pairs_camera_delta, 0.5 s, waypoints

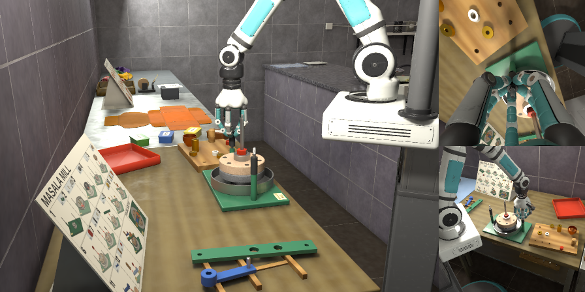R 41 -46 1385, 1 95 31, 36 28 -89, 14, tips 0 -15 146, 16 -5 146, 10 13 145, -9 11 146, -13 -4 146. Base. Camera 1375, -1 -95 -30

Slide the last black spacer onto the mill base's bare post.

position x=+0 y=+9 z=+2 rotation rx=+0.3 ry=-0.1 rz=+0.3 grip=+3 thumb thumb_x=+0 thumb_y=-2 thumb_z=+0 index index_x=+1 index_y=+0 index_z=+0 middle middle_x=+1 middle_y=+1 middle_z=+0 ring ring_x=-2 ring_y=+1 ring_z=+0 little little_x=-2 little_y=+0 little_z=+0
